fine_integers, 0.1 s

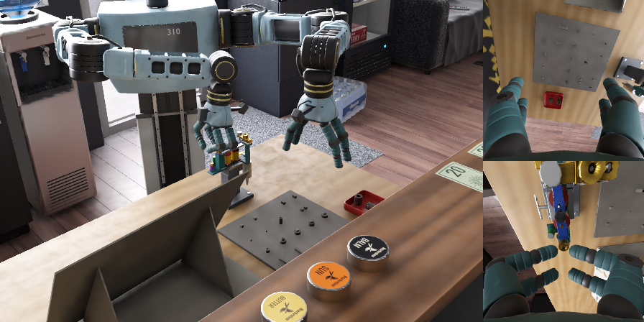R 372 103 975, 10 -18 -98, 88 47 0, 13, tips 19 -14 109, 19 15 109, -19 14 109, -19 -15 109. L 560 318 1059, 0 0 -100, -72 -69 0, 112, tips 18 66 131, 19 -66 131, -19 -66 131, -19 66 131. Base. Camera 1593 21 1639, -86 11 -49, 14 99 -3
37231,10305,97499,15199,25417,-1528,1288,1857,-1438,10924,1857,1470,10922,-1857,1414,10901,-1857,-1460,10888,55953,31820,105944,-28873,12378,-53,11170,1829,6577,13084,1857,-6638,13120,-1857,-6647,13133,-1857,6628,13100,0,0,0

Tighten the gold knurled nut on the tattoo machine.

38171,11257,97441,6160,28723,-730,721,1857,-938,10924,1857,970,10922,-1857,914,10901,-1857,-960,10888,55957,31819,105940,-28873,12402,-75,11170,1834,6577,13106,1857,-6630,13126,-1857,-6640,13138,-1857,6557,13133,0,0,0
